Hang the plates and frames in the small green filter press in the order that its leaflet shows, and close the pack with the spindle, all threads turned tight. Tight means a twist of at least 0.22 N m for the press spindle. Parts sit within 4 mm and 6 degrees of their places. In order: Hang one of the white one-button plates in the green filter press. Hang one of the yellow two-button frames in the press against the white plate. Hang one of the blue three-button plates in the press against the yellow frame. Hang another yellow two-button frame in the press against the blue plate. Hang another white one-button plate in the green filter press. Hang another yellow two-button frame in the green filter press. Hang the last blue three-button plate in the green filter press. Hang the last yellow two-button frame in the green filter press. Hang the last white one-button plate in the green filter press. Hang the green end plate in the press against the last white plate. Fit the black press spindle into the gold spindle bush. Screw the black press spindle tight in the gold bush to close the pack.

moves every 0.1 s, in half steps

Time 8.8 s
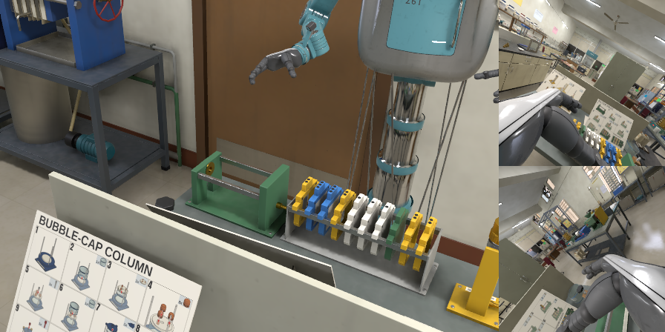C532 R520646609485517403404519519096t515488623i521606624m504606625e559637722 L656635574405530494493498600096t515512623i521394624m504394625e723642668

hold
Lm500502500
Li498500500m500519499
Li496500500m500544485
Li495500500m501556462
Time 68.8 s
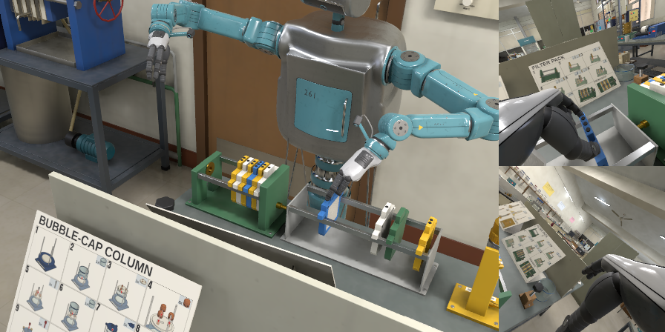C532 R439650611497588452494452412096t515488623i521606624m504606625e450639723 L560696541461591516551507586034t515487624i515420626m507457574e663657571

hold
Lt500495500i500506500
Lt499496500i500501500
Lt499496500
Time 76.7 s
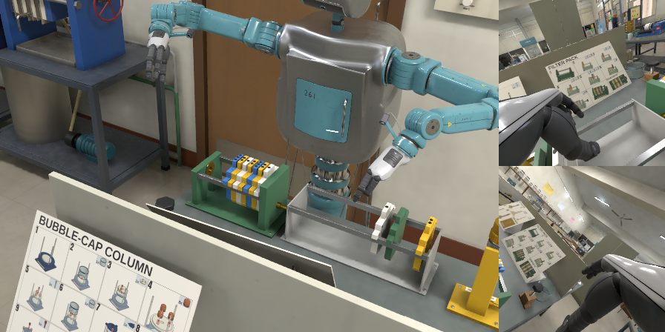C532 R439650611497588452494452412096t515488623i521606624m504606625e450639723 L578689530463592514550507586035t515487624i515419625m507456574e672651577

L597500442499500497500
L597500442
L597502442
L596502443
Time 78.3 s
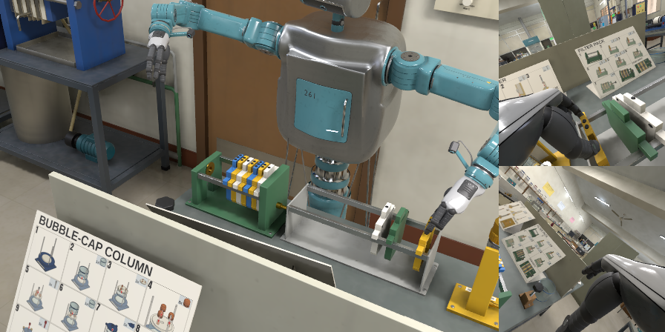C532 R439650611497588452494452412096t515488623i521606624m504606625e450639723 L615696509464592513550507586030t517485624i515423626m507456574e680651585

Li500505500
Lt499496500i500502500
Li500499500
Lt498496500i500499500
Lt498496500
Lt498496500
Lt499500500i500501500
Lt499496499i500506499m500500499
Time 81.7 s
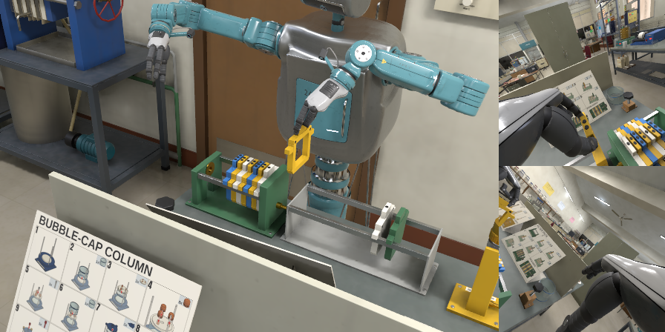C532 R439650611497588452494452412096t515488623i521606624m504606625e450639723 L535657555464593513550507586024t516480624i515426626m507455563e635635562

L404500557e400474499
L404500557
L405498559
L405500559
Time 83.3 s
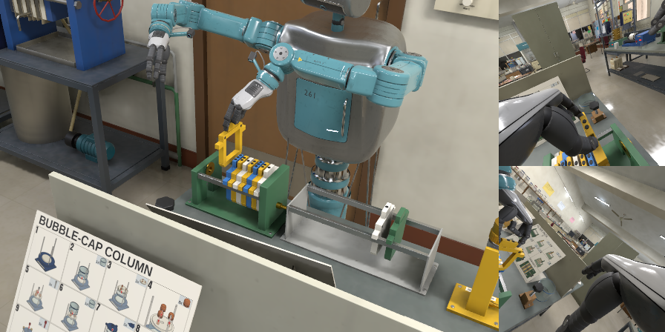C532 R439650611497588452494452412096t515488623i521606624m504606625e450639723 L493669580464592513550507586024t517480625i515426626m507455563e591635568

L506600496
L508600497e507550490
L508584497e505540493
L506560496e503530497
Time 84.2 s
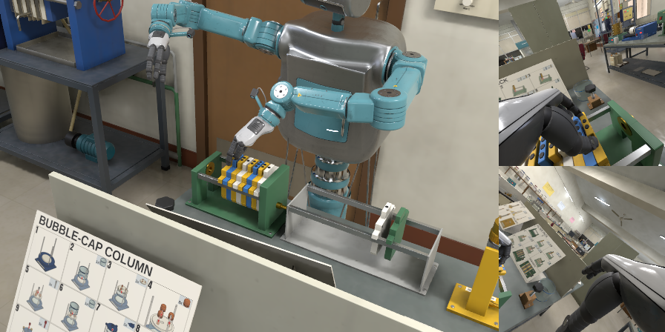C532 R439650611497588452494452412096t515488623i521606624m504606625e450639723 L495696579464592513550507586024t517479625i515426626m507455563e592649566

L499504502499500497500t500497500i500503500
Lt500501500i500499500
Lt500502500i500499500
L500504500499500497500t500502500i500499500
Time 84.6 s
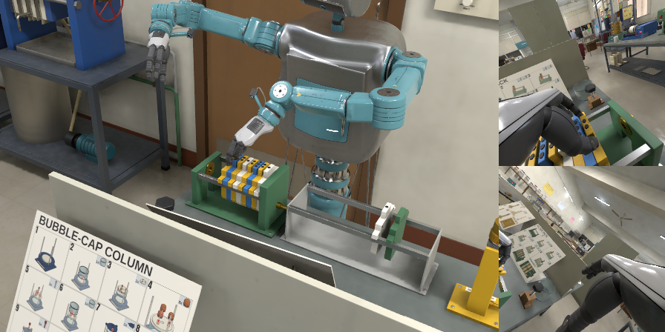C532 R439650611497588452494452412096t515488623i521606624m504606625e450639723 L495696579465593513550507586026t518480624i515423626m507455563e592648566

L500498500t500503500i500498500
L505480498t499507500i500495500m500500502
L517462490t498508500i500495500m500501506
L548464470t498505500i500497500
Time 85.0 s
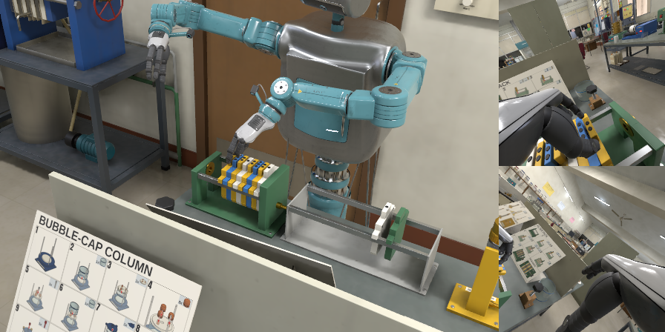C532 R439650611497588452494452412096t515488623i521606624m504606625e450639723 L495693578466593513550507586031t517484624i515420626m507455564e593646565

L579480453m500500506e586486472
L594490443t499500500i500501500m500500506e606494471
L600496440502500501500e613498479
L599500442e614502488
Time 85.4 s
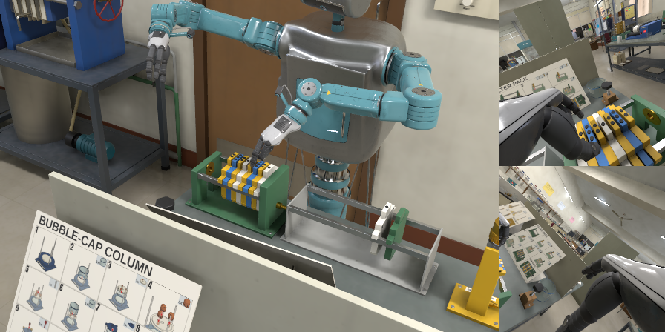C532 R439650611497588452494452412096t515488623i521606624m504606625e450639723 L515689567465593513550507586035t516488624i515419626m507456573e614645560

L597502442e615504497
L598502440500502500500e617504507
L600500440e613506516
L600500440502500501500e607506524
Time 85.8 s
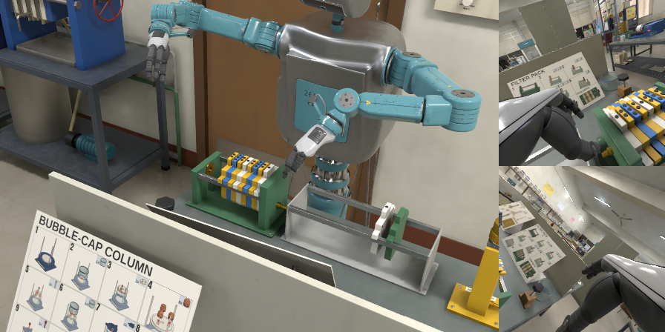C532 R439650611497588452494452412096t515488623i521606624m504606625e450639723 L536689554465593513551507586035t516488624i515419626m507456574e639646561

L597500442e598504531
L597500442e591500537
L598500440
L598500440
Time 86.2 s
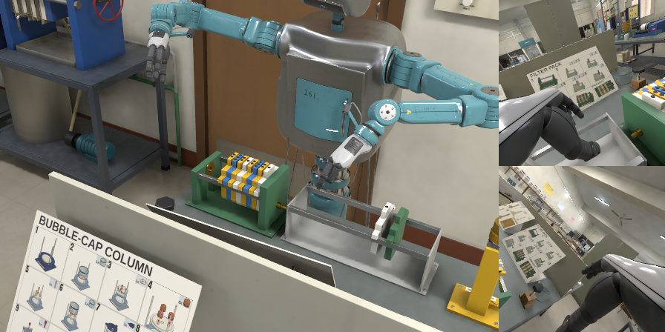C532 R439650611497588452494452412096t515488623i521606624m504606625e450639723 L557689542464592514550507586035t516488624i515419626m507456574e659647569

L598500440502500501500
L597500442
L597502442
L594508444
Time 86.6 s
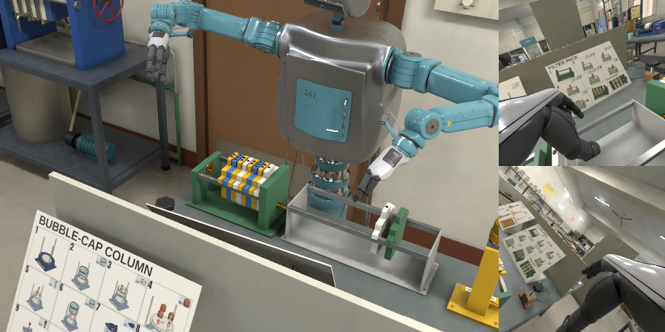C532 R439650611497588452494452412096t515488623i521606624m504606625e450639723 L578689530463592515550507586035t516488624i515419626m507456574e673649578

L585518449500500500500
L556530465
L527538483
L509528495
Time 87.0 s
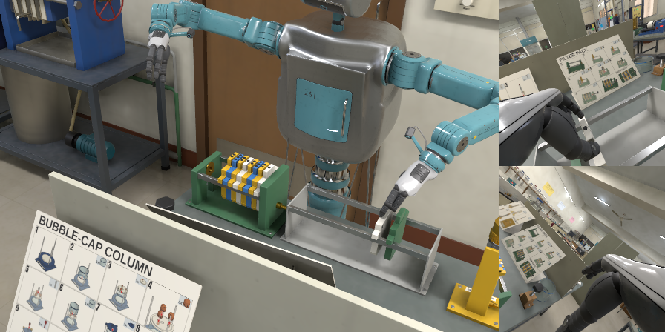C532 R439650611497588452494452412096t515488623i521606624m504606625e450639723 L591695522463592515550507586035t515488624i515419626m507456574e677650582

hold
hold
hold
Lt498497500i500503500
Lt498495500i500505500
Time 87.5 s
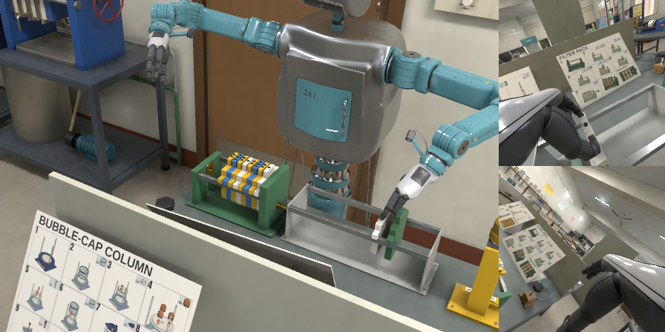C532 R439650611497588452494452412096t515488623i521606624m504606625e450639723 L591696522463592515550506586034t516487624i515421626m507456574e677650582

Li500505500
Lt499495500i500506500
Lt499496500i500506500
Lt499496500i500501500
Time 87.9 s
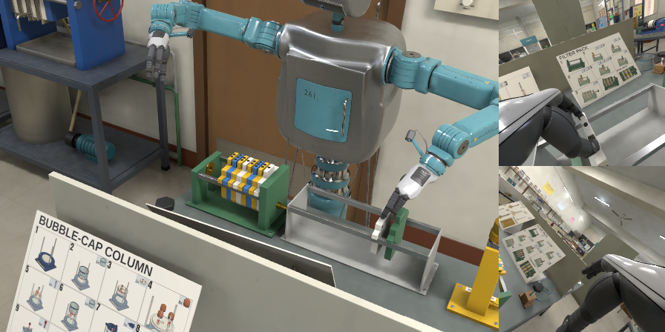C532 R439650611497588452494452412096t515488623i521606624m504606625e450639723 L591696522463592515550506586028t516484625i515426626m507456574e677650582

Lt498496500
Lt498495500
hold
Lt499499499i500503499
Lt499495499i501508499
Lt500490498i502512498m500500497
L499498502t500487498i502513498
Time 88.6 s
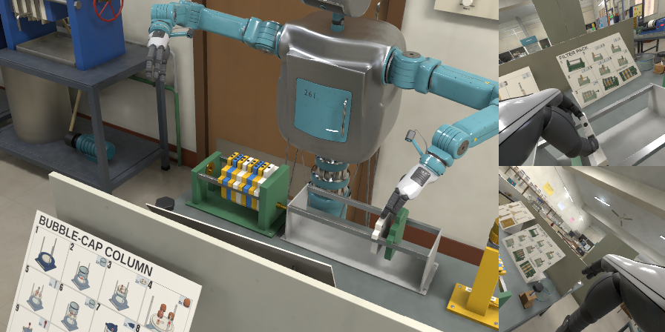C532 R439650611497588452494452412096t515488623i521606624m504606625e450639723 L591696522463592515550506586025t516481624i515427625m507456572e677650582

L499478502m500500497
L498450499t500490498i501511498m500500497
L498416499t500491499i500509499m500500497
L497396501t501492499i500508499m500500497
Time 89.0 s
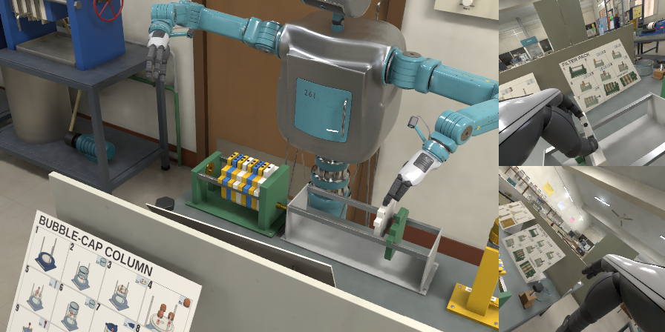C532 R439650611497588452494452412096t515488623i521606624m504606625e450639723 L591683522463592514550507586025t515481624i515427626m507456569e677649582

L491388505t501491499i501509499m500500497
L479390513t501489499i501510498m500500497
Re502500501 L458404526t501488498i501512497m500500497e475470478
L439422537m500500497e465468474
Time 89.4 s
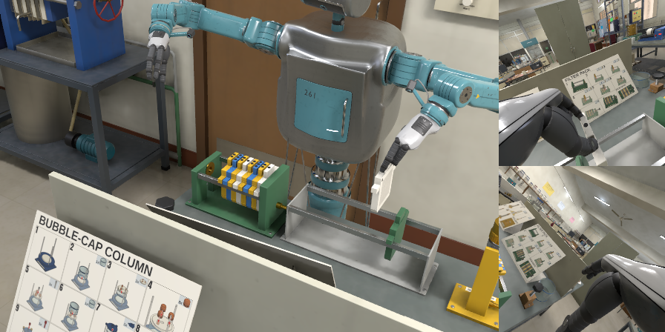C532 R439650611497588452494452412096t515488623i521606624m504606625e450639723 L585662526463592514550507586024t515481625i515427625m507456565e673644579

L421446547m500499498e460472472
L410470553t502487498m500499498e456476470
L404488557i502511498e450474470
L403496558e445474470
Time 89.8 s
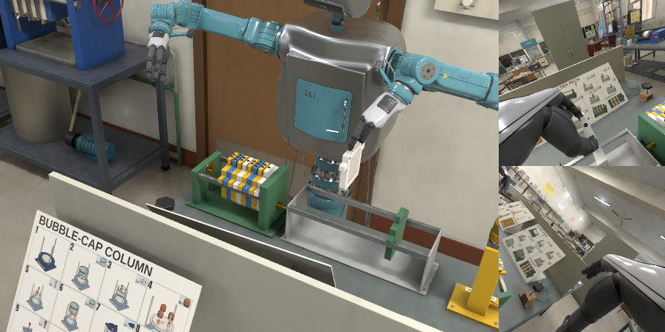C532 R439650611497588452494452412096t515488623i521606624m504606625e450639723 L565656537464592514550506586025t516481625i515427625m507455563e663638572

L403500558499502502500
L403500558
L403500558
L404498557e416472477
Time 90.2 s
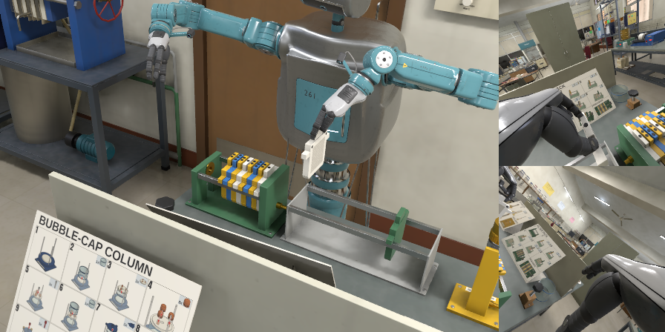C532 R439650611497588452494452412096t515488623i521606624m504606625e450639723 L544656549463592515551507586025t516481625i515427625m507455563e649633566

L406498557e411468484
L405498559e407472488
L403500558e400474494
L404500557e400478500
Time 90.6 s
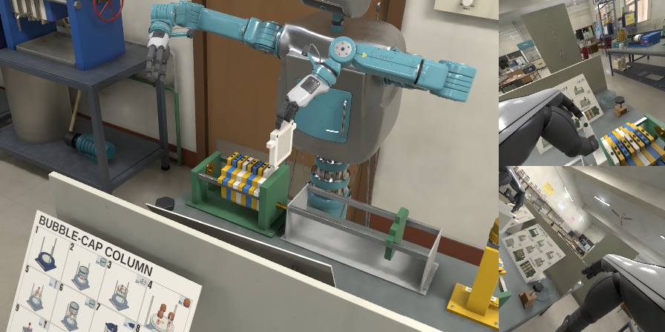C532 R439650611497588452494452412096t515488623i521606624m504606625e450639723 L526656560463592515551507586025t516481625i515427625m507455563e628627563

L406498557e400476509
L406500557
L403498558
L406502557
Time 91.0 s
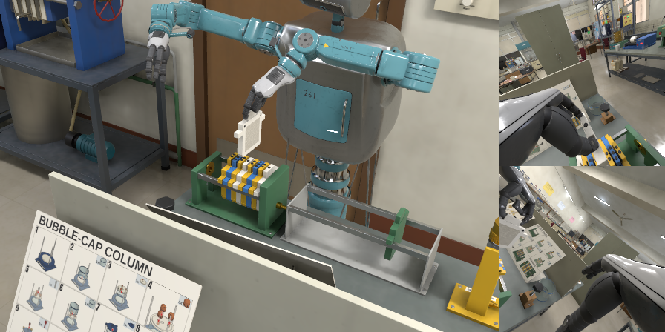C532 R439650611497588452494452412096t515488623i521606624m504606625e450639723 L503657574464592515551507586025t516481625i515427625m507455563e606623566

L411516555
L421532547e417506532
L450542531e448512519
L479542513e481514505
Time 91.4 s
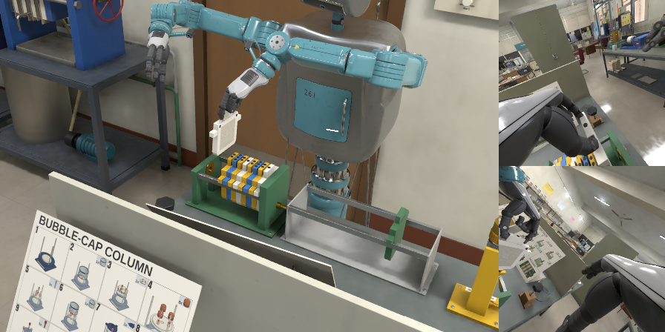C532 R439650611497588452494452412096t515488623i521606624m504606625e450638723 L489663582463592514551507586025t516481625i515427625m507455563e589624572

L497528501e493514497
hold
hold
hold
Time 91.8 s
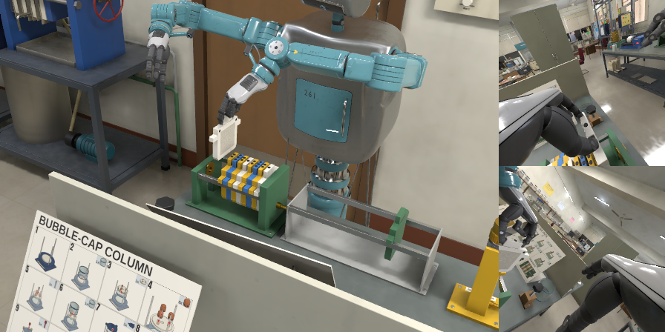C532 R439650611497588452494452412096t515488623i521606624m504606625e450639723 L489666582463592514551507586025t516481625i515427625m507455563e589626571

L503516499
L503536497
L503560497
L504576495e500536489
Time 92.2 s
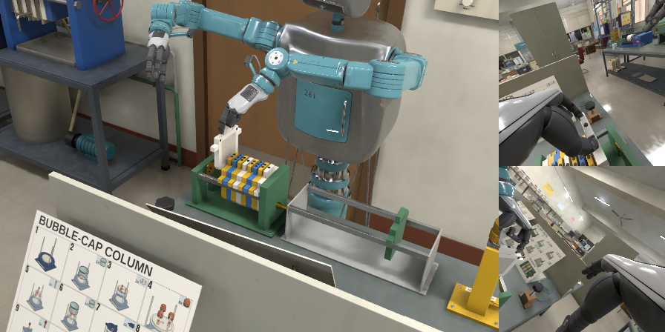C532 R439650611497588452494452412096t515488623i521606624m504606625e450639723 L489675582463592514551507586025t516481625i515427625m507455563e589630570

L506586496e498540490
L506584496e499540491
L505572498
L505552498
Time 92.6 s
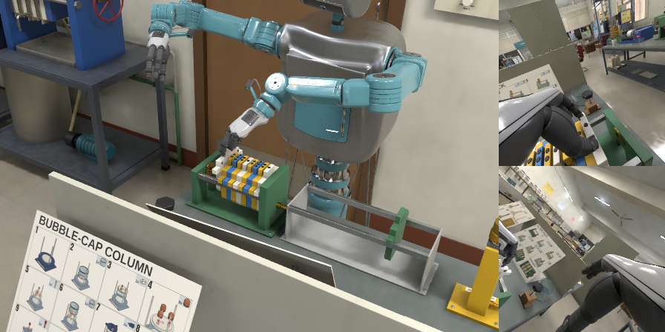C532 R439650611497588452494452412096t515488623i521606624m504606625e450639723 L491692581463592514551507586025t516481625i515427625m507455563e589639568

L504538500
L503526499
L501514498
hold
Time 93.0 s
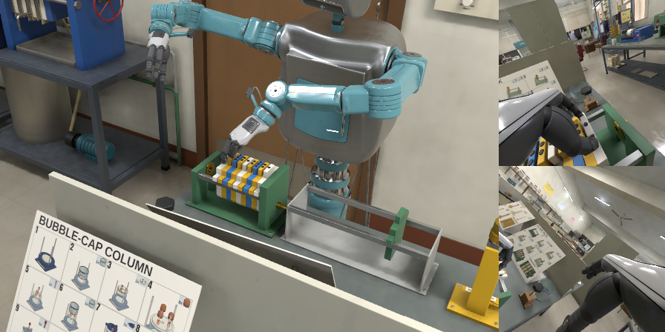C532 R439650611497588452494452412096t515488623i521606624m504606625e450639723 L491696581463592515551507586025t517480625i515427625m507455563e589642568

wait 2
Lt500494499i501506499
Lt499500500i500501500
L499504502499500497500t500501500i500499500
L499502502t500502500i500499500
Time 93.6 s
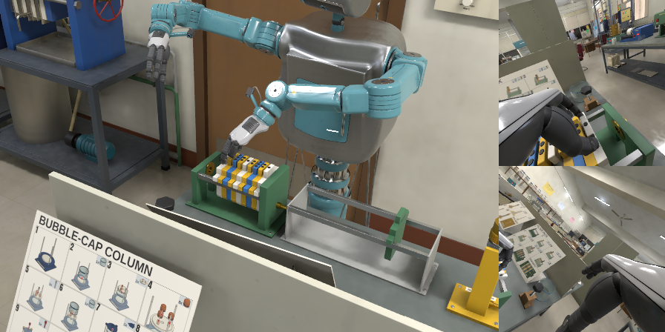C532 R439650611497588452494452412096t515488623i521606624m504606625e450639723 L491696581464592515551506586026t517481624i515425625m507455563e589642568

Lt500503500i500498500
L502498501498500499500t500504500i500498500
L506478496t499507500i500494500m500501504
L517460490t498506500i500496500m500501506
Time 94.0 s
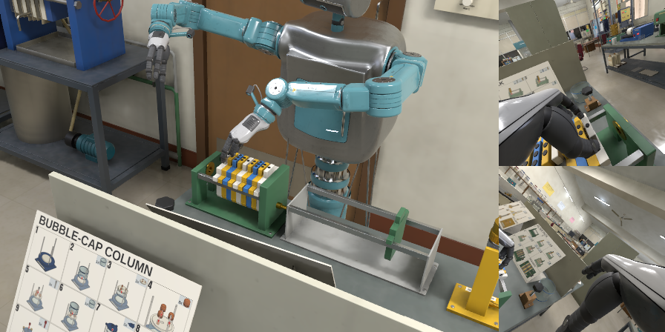C532 R439650611497588452494452412096t515488623i521606624m504606625e450639723 L492693580464592514551507586033t517486624i515421625m507456564e589641568

L548464470t498503500e552472481
L579480453m500500506e582482470
L596492443m500500506e603494468
L600498440e609500475
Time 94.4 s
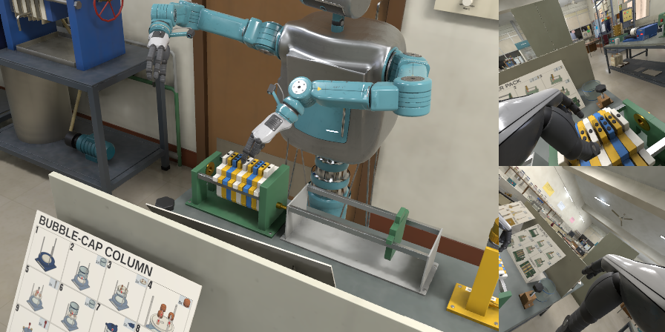C532 R439650611497588452494452412096t515488623i521606624m504606625e450639723 L506689572464592514551507586035t515488624i515419625m507456571e605638562

L600500440e614498484
L599500442e610502493
L599502442e613506501
L600502440e613508510
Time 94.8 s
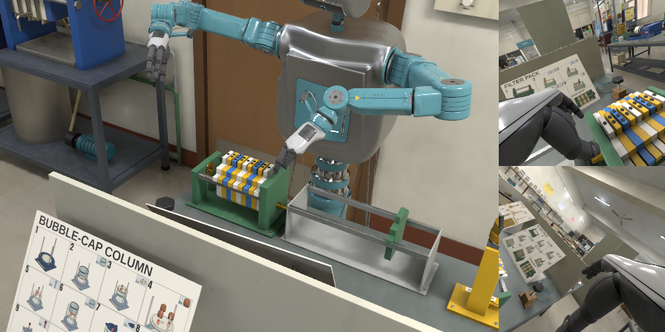C532 R439650611497588452494452412096t515488623i521606624m504606625e450639723 L530689558464592514551507586035t515488624i515419625m507456574e629638560

L600500440e608512518
L599500442e604512525
L599500442e595512532
L597500442e591514537
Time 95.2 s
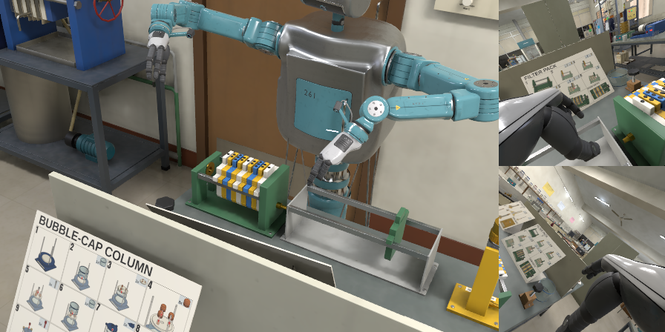C532 R439650611497588452494452412096t515488623i521606624m504606625e450639723 L551689546464592514551507586035t515488624i515419625m507456574e652641566

L600500440500498500500e587516542
L600502440e573516542
L598500440
L599500442
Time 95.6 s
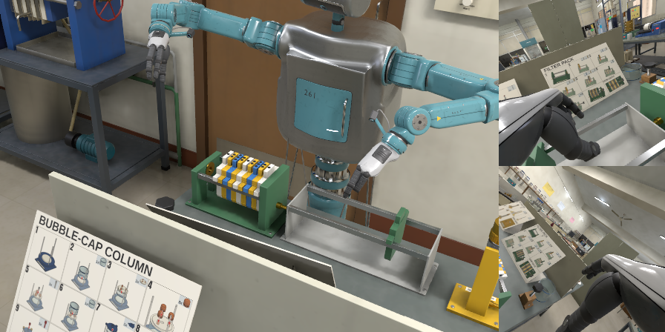C532 R439650611497588452494452412096t515488623i521606624m504606625e450639723 L573689533463592514550507586035t515488624i515419625m507456574e668644575

L600502440
L598502440
L594508444500500500500
L584516451
